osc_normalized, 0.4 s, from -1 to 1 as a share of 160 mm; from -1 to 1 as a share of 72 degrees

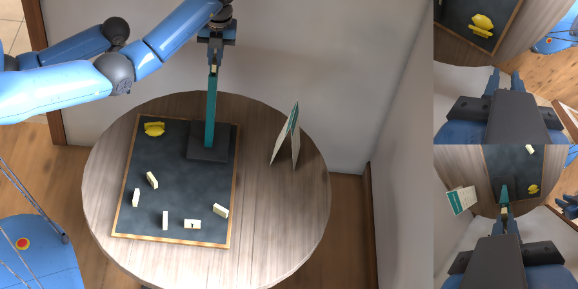R 690 -2 364, 0 1 -100, -91 41 0, 11. L 478 180 138, 0 -1 -100, -100 8 0, 28. Base. Camera 191 -1160 1577, 26 57 -78, 93 -35 5

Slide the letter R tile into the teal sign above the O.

[0.001, -0.003, -0.051, 0.000, 0.000, 0.000, 1.00, 0.000, 0.000, 0.000, 0.000, 0.000, 0.000, 0.41, 0.000, 0.000, 0.000]
